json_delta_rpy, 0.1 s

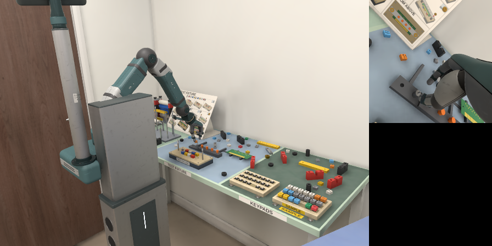R 59 -565 929, 0 0 -100, -2 -100 0, 14, tips 15 26 124, 15 68 125, 6 43 74. Base. Camera -1047 553 1518, 70 -65 -30, -69 -72 -6

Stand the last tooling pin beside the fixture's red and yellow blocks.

{"arm": {"position": {"x": -0.5, "y": 0.2, "z": -10.0}}}
